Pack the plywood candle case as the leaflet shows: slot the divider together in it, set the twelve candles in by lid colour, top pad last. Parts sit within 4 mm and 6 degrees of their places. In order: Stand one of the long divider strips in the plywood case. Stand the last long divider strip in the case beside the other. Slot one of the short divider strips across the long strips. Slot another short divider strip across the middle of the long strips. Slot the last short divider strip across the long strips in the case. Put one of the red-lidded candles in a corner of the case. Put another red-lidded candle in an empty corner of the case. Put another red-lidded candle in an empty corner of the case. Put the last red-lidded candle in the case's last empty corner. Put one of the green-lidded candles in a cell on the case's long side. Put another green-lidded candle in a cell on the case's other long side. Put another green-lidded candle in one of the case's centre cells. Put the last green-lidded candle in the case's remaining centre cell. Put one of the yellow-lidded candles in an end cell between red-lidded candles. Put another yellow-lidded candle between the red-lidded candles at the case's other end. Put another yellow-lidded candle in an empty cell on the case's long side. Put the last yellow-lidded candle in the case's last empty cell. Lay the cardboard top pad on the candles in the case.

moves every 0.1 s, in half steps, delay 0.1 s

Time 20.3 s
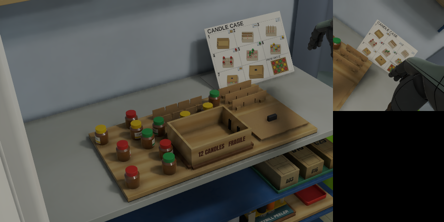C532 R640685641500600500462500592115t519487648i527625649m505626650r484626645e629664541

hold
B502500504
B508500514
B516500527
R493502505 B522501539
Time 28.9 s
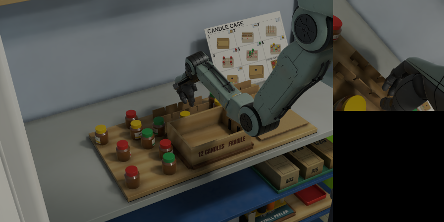C532 R511732638519598509456500590014t520540649i531573650m508573650r487549580e559684533

R500532500t500503500i500496500m500495500r500500501
R500524500t499501501
R500514500t499503500i500496500m500495500
R501506498t500504500i500496500m500495500
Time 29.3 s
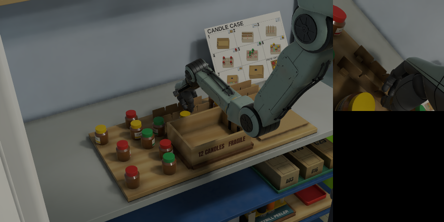C532 R511739638519598509456500590006t520544649i531570650m508568650r487548580e560685532

Rt500504500i500496500m500495500
Rt500499500i500495500m500500499
Rt500501499i500497500m500499499
Rt501508497i499498499m500496498r500500498
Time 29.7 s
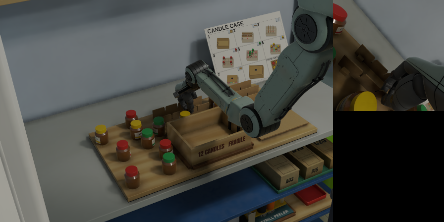C532 R511739637519598509456500590001t519546649i531566650m508565650r487549580e560685532

R500498500t502516495i499496498m499493498r500500496
R500488500t502520493i498494496m499491496
R500472500t502518494i499493497r500500496
R500446500r500500497
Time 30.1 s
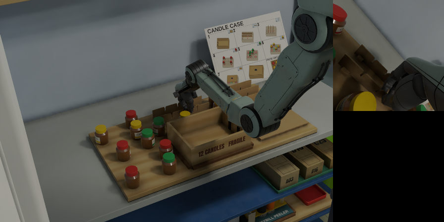C532 R511738638519598509456500590000t520548648i530565650m508565650r487549577e560685532

R501422498t502516494r500500497
R507410485500498500500i498492497r500500497
R516412467500496500500
R528432440498492499500r500501497
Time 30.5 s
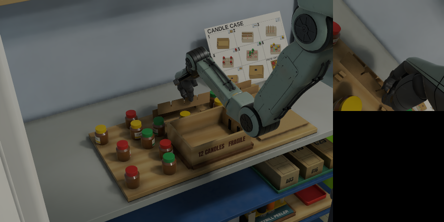C532 R512723636519598510456499590000t520548648i531565650m508565650r487549573e560685532

R541460417498488499500
R547484402498486499500m499491495r500501497
R551498397498486499500
R546506404498488499500r500501498
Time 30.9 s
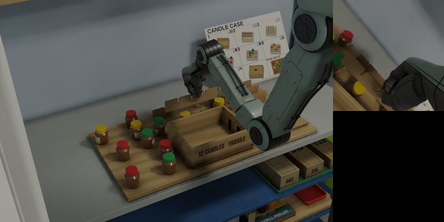C532 R519713620518598512448499586000t520548648i530566650m508564650r487550570e567691520

R538512420497490498500
R525518449497494498500
R513522475498496499500r500501499
R504516490
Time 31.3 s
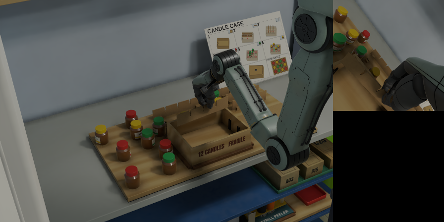C532 R528715603517598513442499582000t520548648i530566650m508564649r487551568e575695505

hold
hold
R500500500
hold
R502502501500496500500
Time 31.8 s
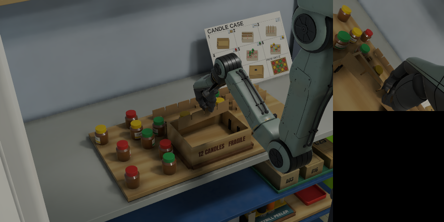C532 R528717602517598513441500581000t520548648i530566650m508564649r487551567e576695503

R502504501502492501500
R501510498503492502500
R501514498503494502500t501515495
R501516498502502501500
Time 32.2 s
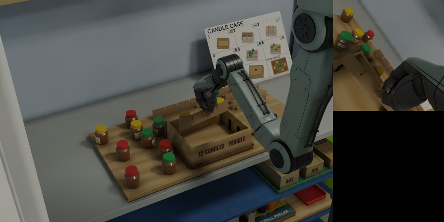C532 R528718602516598515438498578000t520548648i530566650m508564649r487551567e577696502

R501518498500512500500
R501518498501518498500
R501516498501520498500
R502518497500516500500
